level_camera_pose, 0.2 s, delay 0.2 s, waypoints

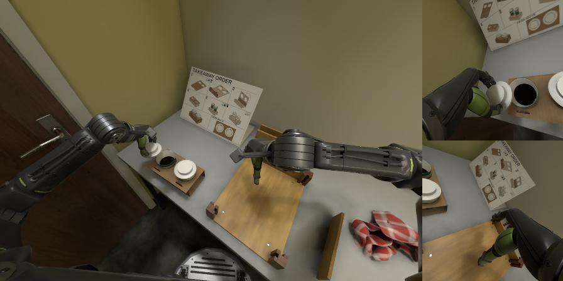R 135 425 283, 0 100 0, -6 0 100, 96, tips 15 -12 123, 24 105 124, 6 106 125, -10 40 66, -22 39 60. L -246 467 396, -1 100 0, -8 0 -100, 49, tips 15 -14 124, 24 -79 125, 6 -78 126, -10 -42 59, -22 -41 54. Base. Camera 1412, 0 74 68, 100 0 0
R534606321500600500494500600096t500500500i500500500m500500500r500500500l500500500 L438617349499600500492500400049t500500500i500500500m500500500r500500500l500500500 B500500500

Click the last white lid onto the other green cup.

R534606321500600500493500600096t500501500m500499500r500500499 L443618348499600500492500400035t500496500i500502500m500502499r500500501l501500500
